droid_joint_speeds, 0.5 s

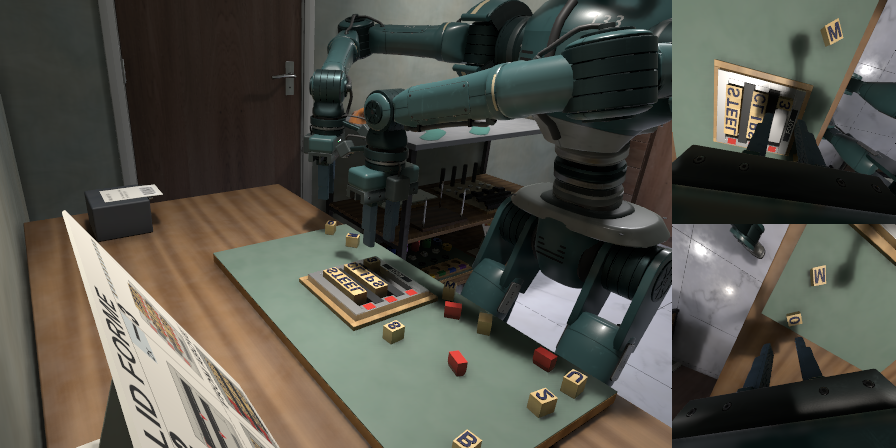R joints 93 64 -110 115 -96 75 -85, 396 -290 106, -1 -1 -100, 70 72 -1, 32. L joints 89 3 -105 84 -89 75 -5, 423 -62 99, 0 -1 -100, -100 -6 0, 32. Torso joints 439. Base. Camera 868 521 423, -48 -79 -39, -86 51 4

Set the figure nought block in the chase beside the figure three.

[-0.09, -0.18, -0.08, -0.03, -0.11, -0.14, 0.18, 0.71, 0.14, 0.70, -0.13, 0.73, -0.10, -0.08, 0.63, 0.71, -0.003, 0.000, 0.000, 0.000]
